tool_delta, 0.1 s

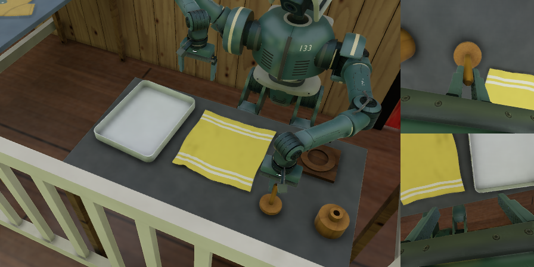R 1 823 1013, 0 100 0, -92 0 40, 110. L 247 939 597, 1 100 0, -92 0 40, 15. Base. Camera 1051, 1 75 66, 100 -2 0

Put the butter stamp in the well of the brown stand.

R500500500 L470487480500500500485 B500500500
